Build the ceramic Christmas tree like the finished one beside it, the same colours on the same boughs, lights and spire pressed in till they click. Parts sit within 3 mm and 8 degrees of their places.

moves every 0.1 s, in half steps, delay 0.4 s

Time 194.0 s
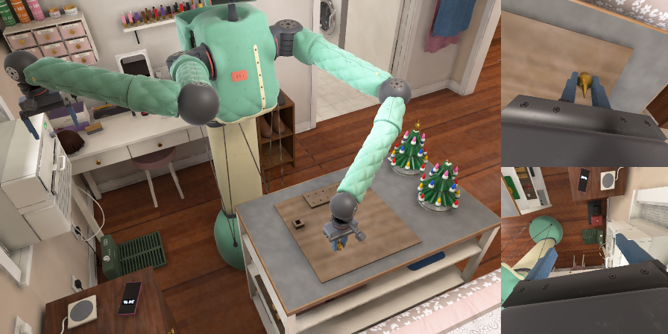C541 R337651483500600500411500454110e456621463 L562775449500600500407500463025e623678550

L593462556
L594462555e546484566
L595460556e543482567
L592460554e538478563
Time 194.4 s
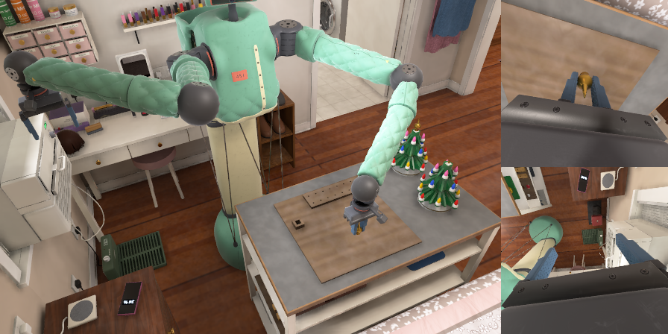C541 R337651482500600500411500454110e455621463 L581767460500600500407500463025e637671564

L591464555e535482563
L594462558e534482568
L593462556e530486564
L594462555e527486565
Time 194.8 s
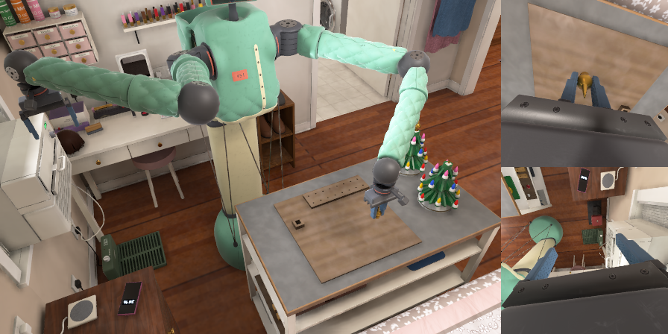C541 R337651483500600500411500454110e455621463 L600760471500600500407500463025e648666580

L595462556e523488562
L593460556e520488560
L593462556e519488562
L591462555e516490559
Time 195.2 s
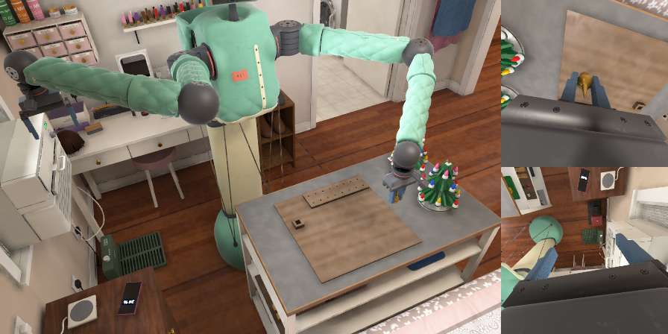C541 R337651483500600500411500454110e455621463 L619753482500600500407500463025e657661596

L591462555e514492555
L591456552e512486551
L589464554e510492547
L594458555e509492549
